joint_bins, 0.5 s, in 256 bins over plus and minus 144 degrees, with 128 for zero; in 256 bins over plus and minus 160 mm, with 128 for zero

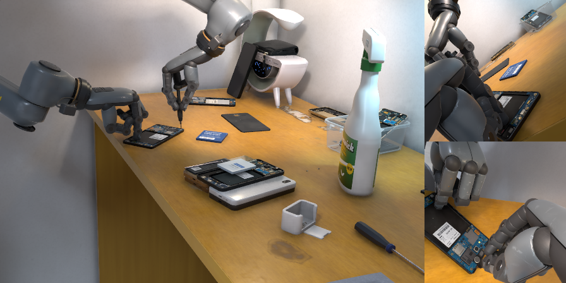R joints 53 33 -58 55 103 -79 -99, 577 -156 63, 1 -1 -100, -48 88 -1, 0, tips 19 39 122, 24 55 124, 6 55 124, -14 43 56. L joints 10 1 -66 65 -66 -45 97, 465 -154 16, 46 -13 -88, -85 23 -48, 0, tips 23 -44 81, 23 -39 120, 6 -44 75, -13 -40 67. Torso joints 722. Base. Camera -174 -1048 377, 65 68 -32, 73 -68 4

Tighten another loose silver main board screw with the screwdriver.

119 141 127 151 118 156 172 0 129 133 125 128 125 127 128 126 126 128 128 128 128 128 128 128 128 128 128 0 128 128 128 128 128 128 128 128 128 128 128 128 128 128 128 128
